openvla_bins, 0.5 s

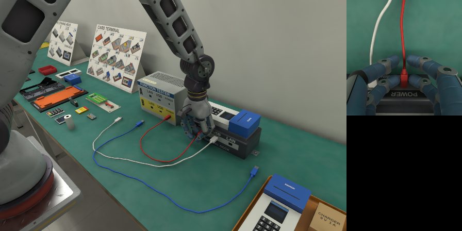R 84 66 753, 7 83 55, -75 -32 58, 10, tips 18 -14 146, 18 12 145, -18 15 146, -18 -15 146. Base. Camera 525, -6 -83 -55

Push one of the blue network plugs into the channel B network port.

126 122 123 128 128 128 62 128 124 128 128 132 128 128 132 128 128 124 128 128 128 128
